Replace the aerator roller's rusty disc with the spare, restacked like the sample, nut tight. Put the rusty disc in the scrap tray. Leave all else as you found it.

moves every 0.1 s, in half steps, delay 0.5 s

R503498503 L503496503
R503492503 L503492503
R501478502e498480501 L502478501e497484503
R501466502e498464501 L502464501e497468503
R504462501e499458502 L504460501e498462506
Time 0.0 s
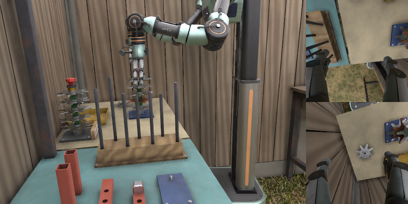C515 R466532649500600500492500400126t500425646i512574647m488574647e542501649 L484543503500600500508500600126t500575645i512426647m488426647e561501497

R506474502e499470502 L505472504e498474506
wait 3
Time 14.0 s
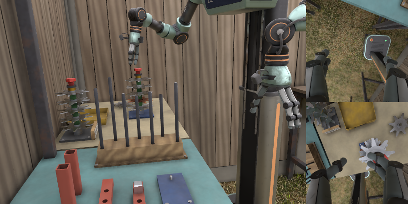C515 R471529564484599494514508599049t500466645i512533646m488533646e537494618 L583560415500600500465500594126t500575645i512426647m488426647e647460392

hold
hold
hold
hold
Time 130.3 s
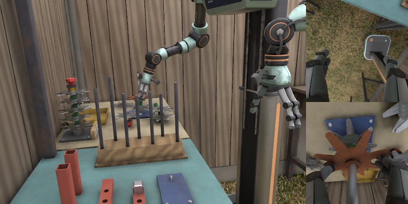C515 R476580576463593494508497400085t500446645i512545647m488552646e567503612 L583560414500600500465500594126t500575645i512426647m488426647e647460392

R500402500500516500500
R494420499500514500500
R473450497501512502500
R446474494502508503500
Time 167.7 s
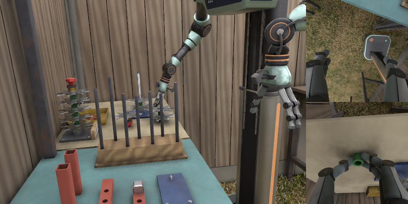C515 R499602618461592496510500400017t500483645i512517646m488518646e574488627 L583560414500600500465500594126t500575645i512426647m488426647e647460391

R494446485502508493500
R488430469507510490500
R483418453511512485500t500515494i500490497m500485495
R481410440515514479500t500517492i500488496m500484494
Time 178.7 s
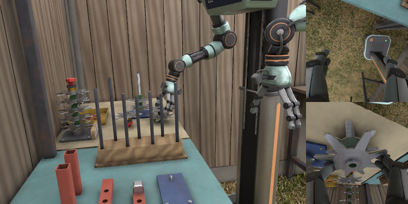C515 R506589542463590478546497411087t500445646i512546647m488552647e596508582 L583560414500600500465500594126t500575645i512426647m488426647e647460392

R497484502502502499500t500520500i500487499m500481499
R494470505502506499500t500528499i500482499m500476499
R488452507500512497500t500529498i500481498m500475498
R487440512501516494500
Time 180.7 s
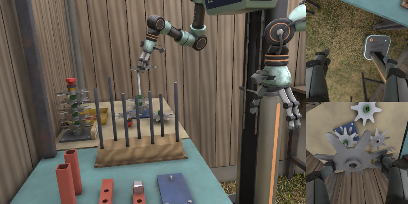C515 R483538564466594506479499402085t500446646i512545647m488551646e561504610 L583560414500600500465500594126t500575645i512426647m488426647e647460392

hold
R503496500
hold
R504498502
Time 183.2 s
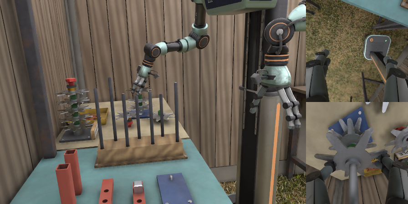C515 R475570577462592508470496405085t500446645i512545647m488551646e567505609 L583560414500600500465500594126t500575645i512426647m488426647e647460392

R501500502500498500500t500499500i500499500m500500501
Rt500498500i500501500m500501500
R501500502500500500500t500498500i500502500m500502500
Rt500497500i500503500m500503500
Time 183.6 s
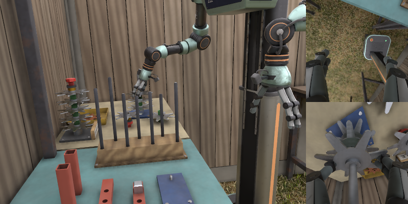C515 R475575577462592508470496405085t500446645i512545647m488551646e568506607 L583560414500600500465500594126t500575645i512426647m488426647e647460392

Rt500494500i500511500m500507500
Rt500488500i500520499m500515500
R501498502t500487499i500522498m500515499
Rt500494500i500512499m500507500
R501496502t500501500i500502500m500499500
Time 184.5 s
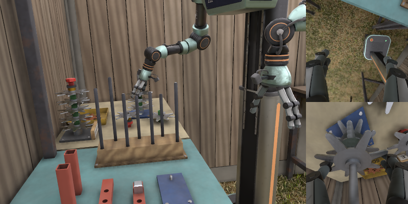C515 R475575577462592508471496405120t500431645i512567646m488569646e568506607 L583560414500600500465500594126t500575645i512426647m488426647e647460392

R503470500
hold
hold
hold
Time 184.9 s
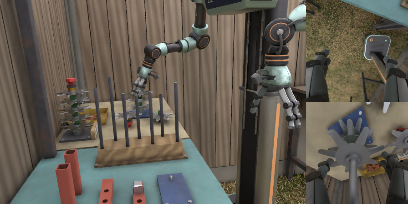C515 R475570577462592508471496405115t500433645i512566647m488566647e567505609 L583560414500600500465500594126t500575645i512426647m488426647e647460392

R506498495t500507500i500492500m500492500
R513498488500496500500t500511500i500488500m500488500
R525498480503492500500i500489500
R533496471504488502500t500507500i500489500m500489500
R542496462508482504500t500505500i500488500m500488500
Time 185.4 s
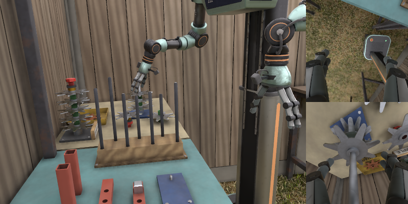C515 R476565577462592508471496405114t500434645i512565647m488565647e566503612 L583560414500600500465500594126t500575645i512426647m488426647e647460392

R549498455511476505500t500505500i500488500m500488500
R549500452512472503500t500506500i500488500m500488500
R551504451511470502500t500508500i500488500m500488500
R548512450508468501500t500509500i500488500m500488500
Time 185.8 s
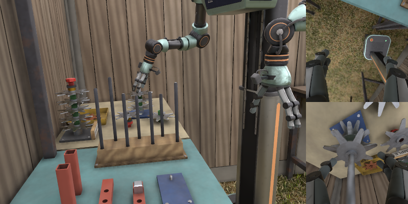C515 R478565574462592507473497404095t500443646i512555647m488556647e569504610 L583560414500600500465500594126t500575645i512426647m488426647e647460392

R546518451504466499500t500509500i500494500m500494500
R543526454502464496500t500509500i500495500m500495500
R539532459496464495500t500511500i500496500m500496500
R535540462492468493500t500501500i500499500m500499500
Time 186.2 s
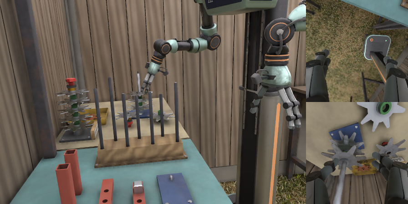C515 R488565565458591507490503401077t500449646i512543647m488543647e582508597 L583560414500600500465500594126t500575645i512426647m488426647e647460392

R529542472491472494500t500507499i500492499m500492499
R521542477492478496500t500503500i500499500m500499500
R517536485495486496500t500505500m500499500
R510526490498492497500t500503500i500499500m500499500
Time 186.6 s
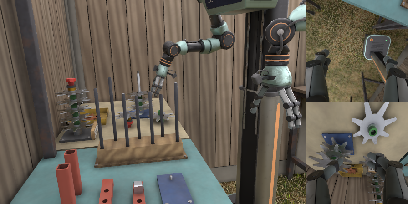C515 R497569554458591501514508401057t500459646i512533647m488533647e595508583 L583560414500600500465500594126t500575645i512426647m488426647e647460392

R507518492499494498500i500501500m500501500
Rt500502500
Rt500501500
hold
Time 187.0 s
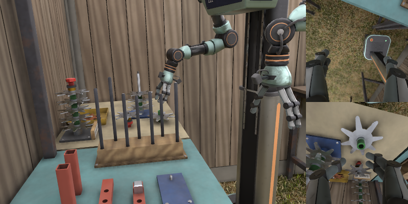C515 R504577547462592488534502406045t500466645i512528646m488528646e598507582 L583560414500600500465500594126t500575645i512426647m488426647e647460392

R500500503
hold
hold
hold
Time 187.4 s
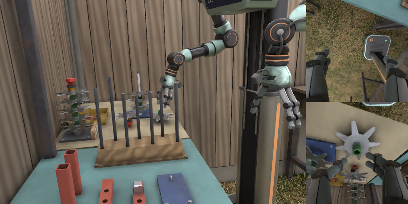C515 R505582545464592486539501408043t500469645i512529647m488529647e598507581 L583560414500600500465500594126t500575645i512426647m488426647e647460392

R500514503
R498528501
R498538501
R498538501
R500532503
R500522503
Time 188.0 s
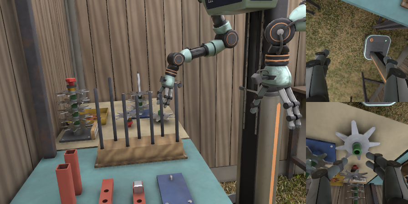C515 R505582545464592486539501408043t500469645i512529647m488529647e598507581 L583560414500600500465500594126t500575645i512426647m488426647e647460392

R500512503
hold
hold
hold
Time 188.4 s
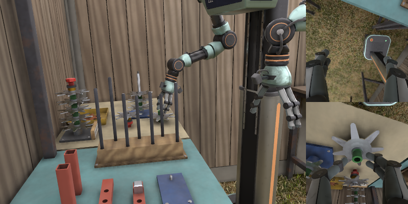C515 R505590545464592486539501408043t500469645i512529647m488529647e596508580 L583560414500600500465500594126t500575645i512426647m488426647e647460392

Rt500508500i500491500m500492500
Rt500512500i500488500m500488500
Rt500512500i500488500m500488500
Rt500503500i500499500m500499500
Rt500506498i500495498m500495498
Rt500513495i500490496m500489496
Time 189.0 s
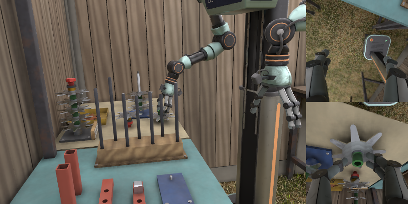C515 R505592545464592486539501408043t500469645i512529647m488529647e595509580 L583560414500600500465500594126t500575645i512426647m488426647e647460392

Rt500516494i500487496m500487496
Rt500511496i500491498m500490497
Rt500512495i500491497m500489496
R498498501
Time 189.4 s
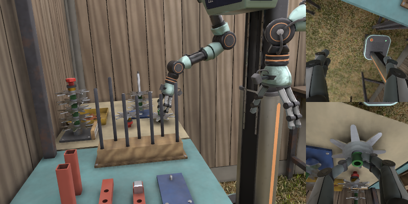C515 R505592545464592486539501408022t500480646i512518647m488519647e595509580 L583560414500600500465500594126t500575645i512426647m488426647e647460392

R498492501
R500482503m500489497
R493468510499508498500
R483454517499514498500
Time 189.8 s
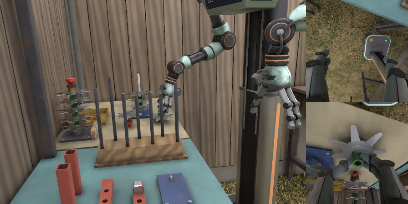C515 R505592545464592486539501408017t500483644i512516646m488518646e595509580 L583560414500600500465500594126t500575645i512426647m488426647e647460392

R470436527499520498500t500513495i500490497m500488496
R465424533498524497500t500515494i500488496m500487495
R459412539498526497500t500517493i500487495m500485494
R459406539498528497500t500518492i500486495m500484494
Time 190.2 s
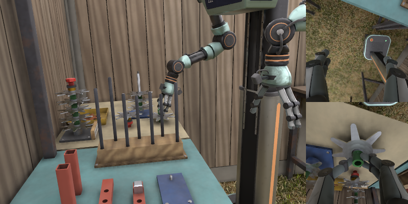C515 R505590545464592486539501408017t500483644i512516646m488518646e595508580 L583560414500600500465500594126t500575645i512426647m488426647e647460392

R463402537498532494500i500485494
R466396535498534494500t500518492m500484494
R470396534500536497500
R473402537503534500500
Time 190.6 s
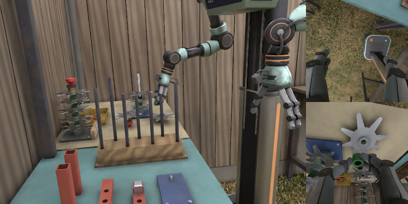C515 R499578550464593489526499403016t500483644i512515646m488518646e592508587 L583560414500600501465499594126t500575645i512426647m488426647e647460392

R470416547504528502500
R467434554504520505500
R465458558504512505500
R462476557504508505500
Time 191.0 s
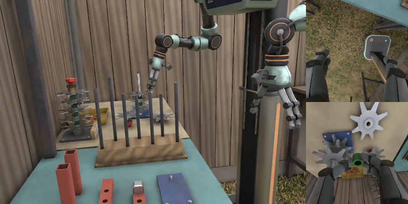C515 R491557558466594496503497400016t500483644i512515646m488517646e579507601 L583560414500600500465500594126t500575645i512426647m488426647e647460392

R465488550
R474498536501502502500
R485502523
hold
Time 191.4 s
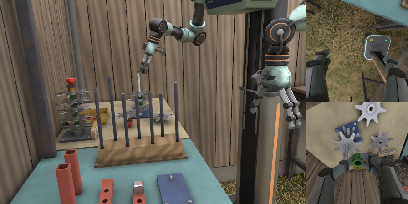C515 R485539567464593505483499401016t500483644i512515646m488517646e561497620 L583560414500600501465499594126t500575645i512426647m488426647e647460392

hold
hold
hold
hold
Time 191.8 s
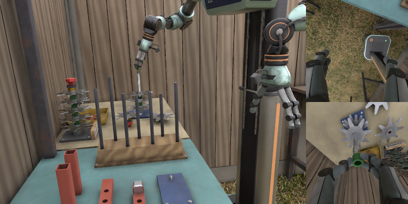C515 R478536578463592508479500402016t500483644i512515646m488517646e546474636 L583560415500600500465500594126t500575645i512426647m488426647e647460392

R500502500499500498500
R498504501496500495500
R500504503497500492500
R501504502497500492500
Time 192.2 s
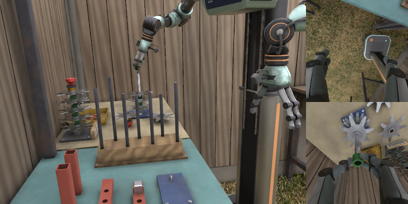C515 R477536579462592509479500402016t500483644i512515646m488517646e545470638 L583560414500600500465500594126t500575645i512426647m488426647e647460392

R500510500
R500516500
R503512500
hold
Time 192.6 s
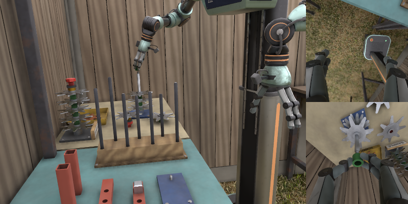C515 R477537579465593507479500402016t500483644i512515646m488517646e544470638 L583560414500600500465500594126t500575645i512426647m488426647e647460392

hold
hold
R501516502
R501538502
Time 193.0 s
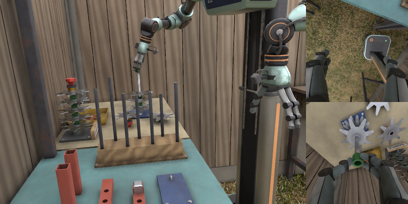C515 R476540579467594506479499402016t500483644i512515646m488517646e546473636 L583560414500600500465500594126t500575645i512426647m488426647e647460392

R503558500
R501574502
R500574500t500512496i500489496m500488496
R500570500t500513495
R501558502
